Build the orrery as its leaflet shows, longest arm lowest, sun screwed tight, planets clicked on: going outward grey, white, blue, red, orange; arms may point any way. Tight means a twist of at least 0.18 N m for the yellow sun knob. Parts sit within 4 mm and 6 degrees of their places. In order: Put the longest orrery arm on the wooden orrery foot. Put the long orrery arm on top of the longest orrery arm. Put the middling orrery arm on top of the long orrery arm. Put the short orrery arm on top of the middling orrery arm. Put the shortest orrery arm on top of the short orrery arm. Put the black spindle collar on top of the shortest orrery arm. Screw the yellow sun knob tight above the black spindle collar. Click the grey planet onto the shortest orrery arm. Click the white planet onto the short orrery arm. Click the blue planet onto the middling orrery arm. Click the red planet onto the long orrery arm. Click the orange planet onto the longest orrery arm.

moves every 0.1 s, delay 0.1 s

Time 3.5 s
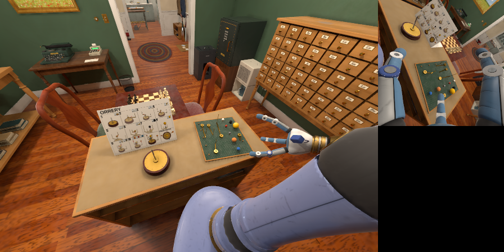C547 R570600328427542554551481584142t500418647i571541647m429541647e551533265

hold
R500499500t500506500i495497500m505497500
R500498500t500512500i490494500m510494500
R500498500i490494500m510494500
Rt500509499i491495499m509495499
Rt500506500i491495500m509495500
Rt500506500i490495500m510495500
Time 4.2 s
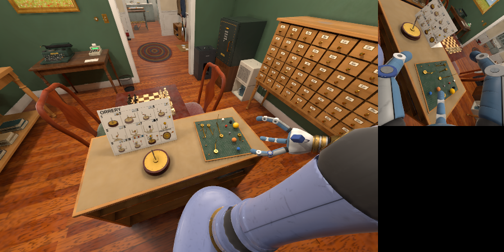C547 R570599328427542554551481584122t500430647i560534647m440534647e551533264

Rt500506500i490494500m510494500
Rt500507500i490494500m510494500 B501497503
Rt500507500i490494500m510494500 B504489515
Rt500508500i490494500m510494500 B509476531
Rt500508500i490494500m510494500 B514463547
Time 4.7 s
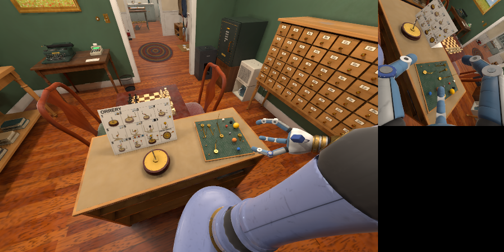C547 R571599328427542554551481584094t500440647i546526647m454526647e551533265

Rt500509500i490494500m510494500 B518454559
Rt500509500i489494500m511494500 B520449566
Rt500509500i489494500m511494500 B521447569
Rt500512500i489494500m511494500 B520450565
Rt500512500i495497500m505497500 B518456557
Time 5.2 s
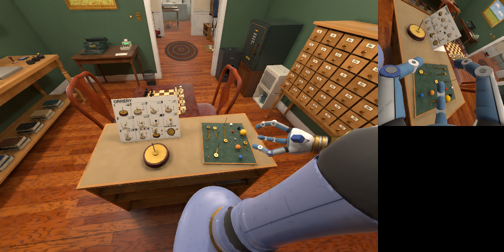C547 R570599328427542554551481584062t500453647i531518647m469518647e550533264

Rt500512500i495497500m505497500 B513466543
Rt500512500 B507479526
Rt500506498i489494496m511494496
Rt500502500i499499500m501499500
Rt500503499i497498499m503498499
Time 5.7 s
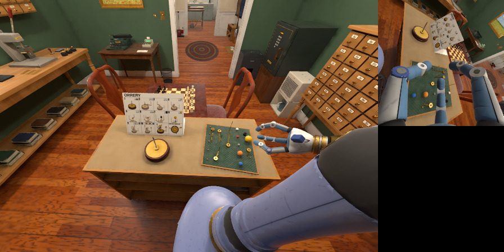C547 R570599328427542554551481584037t500471646i522513646m478513646e550533264

Rt500511497i491495496m509495496
Rt500502501i503502501m497502501
Rt500500501
Rt500496502
hold
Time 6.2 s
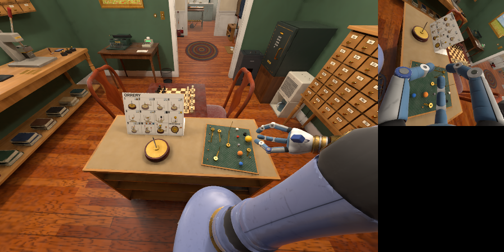C547 R570599328427542554551481584030t500475646i519511646m481511646e551533264

hold
hold
R500503501498500500500
R499513504492499499500
R498528508483497498500
R498543512474496495500
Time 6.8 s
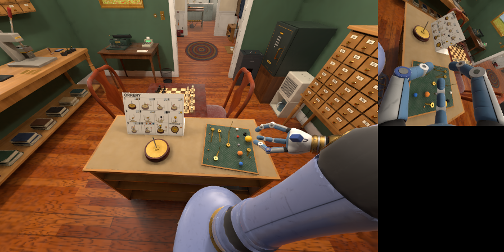C547 R570602329427545551550485585037t500474646i523513647m477513647e552534265

R499556515468497490500
R501565519465497483500e515509534
R503569525466497476500e510512543
R504569533471498470500
R503565541479499466500
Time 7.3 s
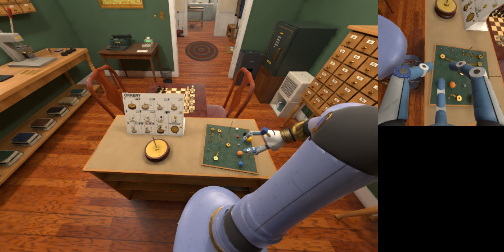C547 R570632336438578512546523586037t500474646i523513647m477513647e560538281

R499556549488498466500
R493547554497497468500
R486537554503497473500
R482527547506497480500e479513528
R483518535507497487500e485509518
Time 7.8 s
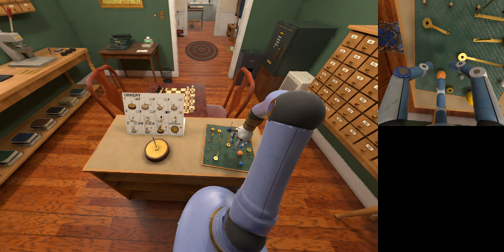C547 R570661361487599493554513583037t500474646i523513647m477513647e555548305

R490510520506498493500
R496503507
R499500501
hold
hold
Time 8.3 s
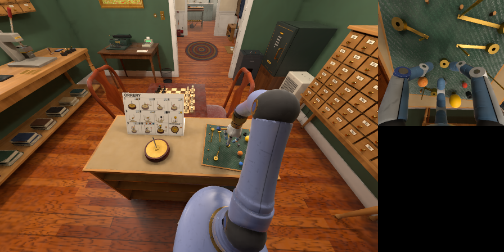C547 R565666371499600500552500585037t500474646i523513647m477513647e551551310

R502507503500500499500
R504515506500501499500
R504522506
R503525504
R502522502
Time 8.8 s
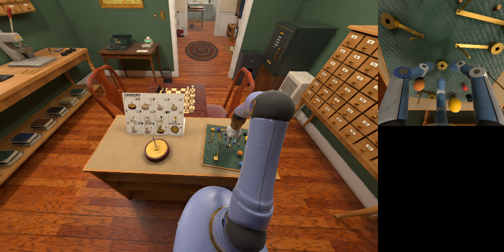C547 R566672373500600500553500585037t500474646i523513647m477513647e552554314

R501516501
R500508500
hold
hold
hold
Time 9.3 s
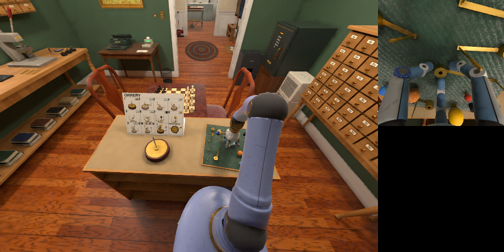C547 R567679373500600500553500585037t500474646i523513647m477513647e553558318

Rt500505500i495497500m505497500
hold
hold
Rt500505500i495497500m505497500
Rt500505500i495497500m505497500
Ri495497500m505497500
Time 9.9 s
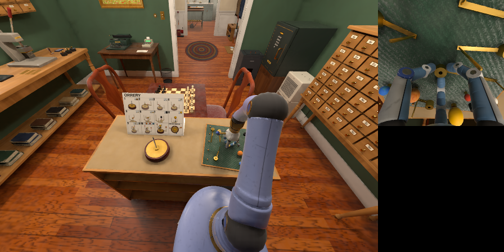C547 R567679373500600500553500585026t500479646i518511647m482511647e553558318

Rt500501500i499499499m502499499
Rt500508496i489494494m511493494
Rt500516492i480488487m521488487
Rt500521488i473485481m527484481
R500494500i475485483
R500485500t500518491i478487486m523486485
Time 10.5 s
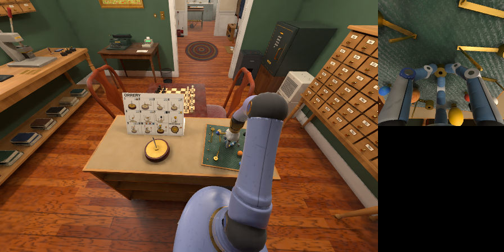C547 R567679373500600500553500585019t500483646i514509646m485509647e553558318

R499471500t500513494i483489490m519488489
R497457499500501500500
R488451499500503500500t500515492i480488487m521487486
R476453498500505500500t500518491i477487485m523485484
R461462497499508500500t500520489i475486483m526484482
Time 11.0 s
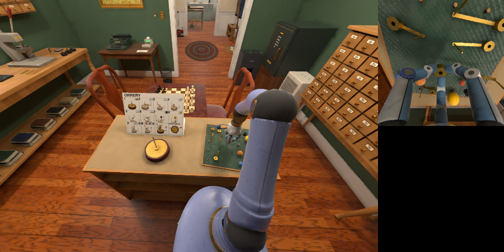C547 R566665373500600500554499584019t500483646i515508646m485509647e550550309

R448474495499511500500
R440482495499513500500
R438485495500514500500
R439486494500514500500
R439486494500514500500
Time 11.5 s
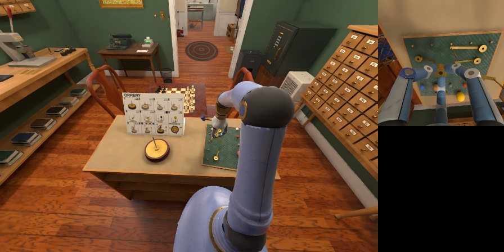C547 R538649371501600500570499571018t500483646i514509646m485509646e538543301

R438486495500514500500
R438486495500514500500
R439485495500513501500
R439485495500513501500
R439486495500514500500
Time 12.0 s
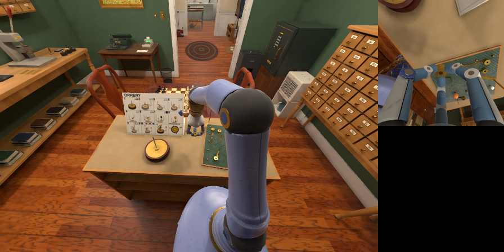C547 R506641368501600500586499552018t500483646i514509646m485510646e526543297

R439486495500514500500
R438486495500514501500
R438486495500514501500
R439486495500513500500
R441486496500513500500
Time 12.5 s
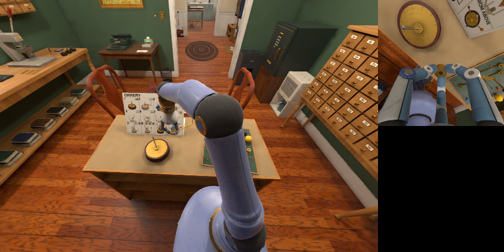C547 R473634366501600500596500528018t500483646i514509646m485510646e514547299

R448489496500511500500
R459496497500509501500
R472504498500506501500m525483482
R485512499500504500500
R494513499
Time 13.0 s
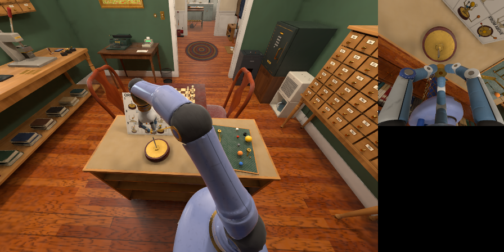C547 R449631364501600499599499511018t500483646i514509646m485510646e501555302

R499507500
R500501500501500501500
hold
hold
hold
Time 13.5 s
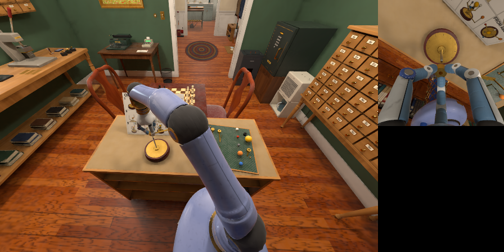C547 R447634363500600500600500509018t500483646i514509646m485509646e499556302

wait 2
R501508501500500498500
R501516502501500497500
R500520502501500497500
R500517500501500498500
R501514500
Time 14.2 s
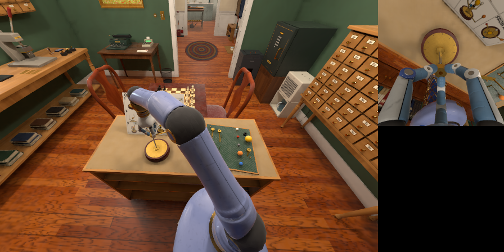C547 R447640364503600501600497509018t500483646i514509646m485509646e498558303

R501512500
R501511500
R500513500
R501520500
R501525500
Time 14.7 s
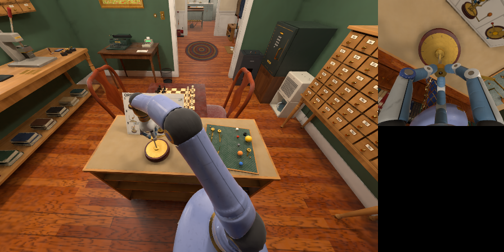C547 R447647364504600501600496509018t500483646i514509646m485509646e496560304

R501528500
R501529500
R501529500
R501528500
R501522500
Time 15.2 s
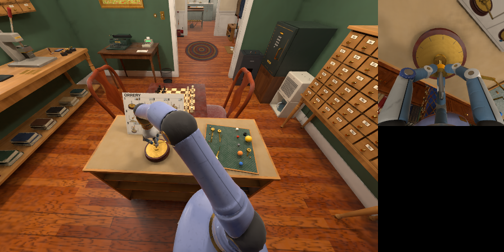C547 R447662364504600501599496509018t500483646i514509646m485509646e493565307

R501515500
R501507500
hold
hold
hold
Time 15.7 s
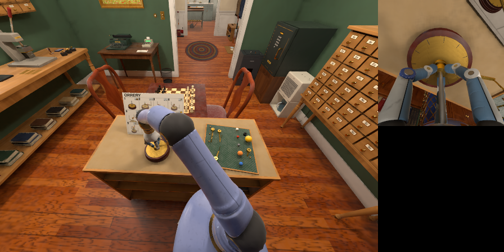C547 R447669364504600501599496509018t500483646i514509646m485509646e492567309

Rt500510495i487492493m514491492
Rt500501500i499500500m501500500
Rt500499500i501500500m499500500
Rt500499500i501501500m499501500
Rt500499499i501501499m499501499
Rt500498499i502501499m498501499
Rt500493500i506504500m494503500
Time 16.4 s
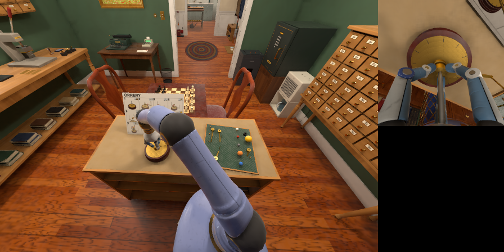C547 R447669364504600501599496509024t500480646i516510646m483510647e492567309

Rt500492500
Rt500495501
hold
Rt500501501i501500500
Rt500501500
R500494500
R500484500
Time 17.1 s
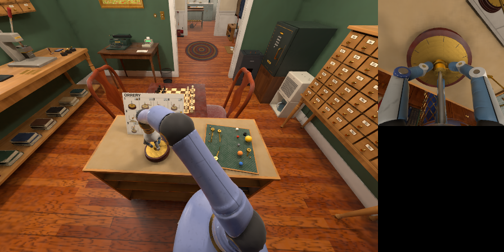C547 R447669364504600501599496509037t500473647i522513647m477513647e492567308

R500468500
R500451500
R501441501
R503437502500500501500
R508445506501499503500
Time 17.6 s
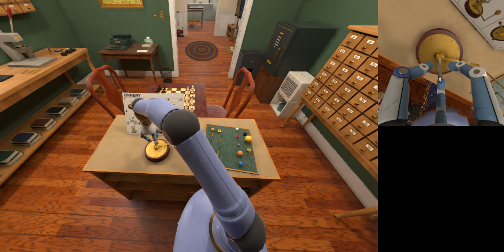C547 R447650365504600502600496509037t500474646i523513647m477513647e496561305

R515460511504499506500
R524480518507499511500
R534498525509499516500
R543511532512498520500e546480499
R548517536514498523500
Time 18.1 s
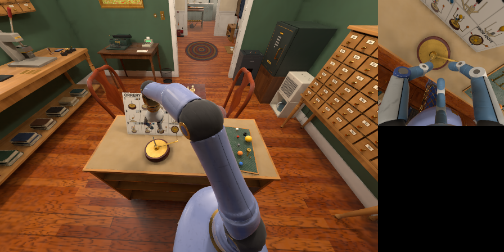C547 R457633372488599511599511511037t500474646i523513647m477513647e509550300

R551519538515498524500
R552519539516498523500
R550518536515498519500
R548516532513499514500
R545514526509500507500
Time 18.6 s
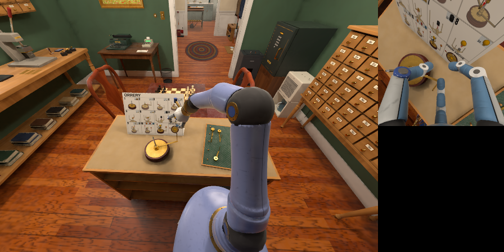C547 R479641390454583531589541521037t500474646i523513647m477513647e536547307

R545514520503500499500
R548514516497500491500
R553515515491499484500
R557516514487498480500
R561517514484498478500
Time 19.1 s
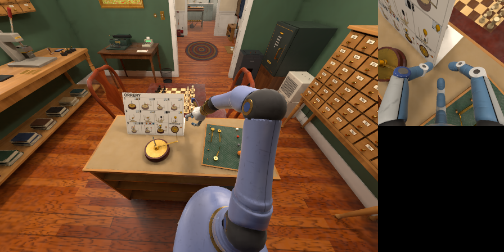C547 R504649402454581536588540525037t500474646i523513647m477513647e545553314

R561517513484499477500
R558516512484499478500
R549515511486499481500
R539516509489499484500
R526518506492499489500
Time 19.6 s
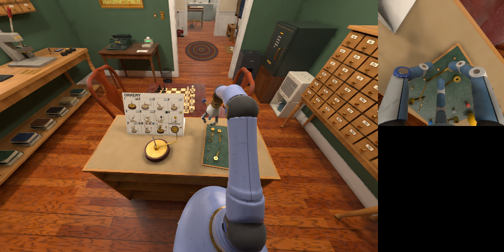C547 R537659408489599507597509521037t500474646i523513647m477513647e540567327

R514521503496500494500
R506518501498500497500
R501509500
hold
R500500499
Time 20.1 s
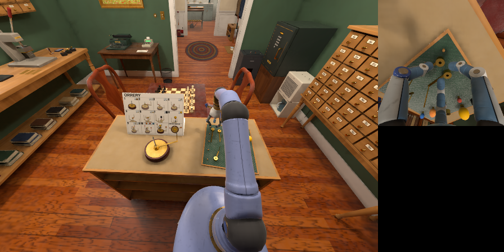C547 R545667410500600499598501522037t500474646i523513647m477513647e539576333

hold
hold
hold
hold
R500508499
R499517498501500500500
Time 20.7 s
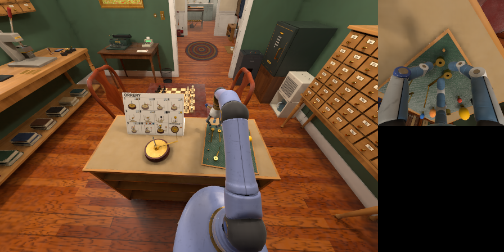C547 R545667409500600499598500522037t500474646i523513647m477513647e539576333

R499523498
R499524499
R500521499
R500516500
R500508500
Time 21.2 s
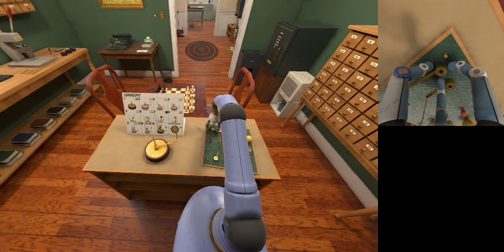C547 R545679409500600500598500522037t500474646i523513647m477513647e539580335

hold
hold
hold
Rt500505500i496498500m505497500
hold
Rt500505500i496498500
